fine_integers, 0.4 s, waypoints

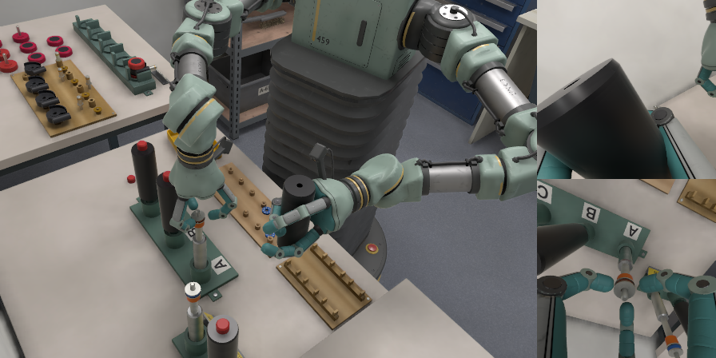R 627 23 203, 0 0 -100, 41 91 0, 34, tips 0 -25 133, 21 13 132, -21 13 132. L 654 192 322, 92 -40 0, -40 -92 0, 30, tips 0 -14 123, 19 -14 147, -28 -14 147. Base. Camera 1047 434 871, -61 -39 -69, -59 81 7
62743,2301,20252,-6543,-30724,-1,3369,0,-2493,13282,2142,1268,13216,-2118,1273,13239,65384,19188,32152,19971,-4171,19909,2963,0,-1357,12339,1880,-1379,14689,-2822,-1416,14688,0,0,0

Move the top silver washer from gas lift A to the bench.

62752,2284,20247,-6405,-30698,26,2333,0,-1893,13282,1742,1068,13215,-1718,973,13239,65354,19235,32172,20041,-4187,19851,3639,0,-2798,11029,1815,175,14464,-3155,-576,14612,19,1,4
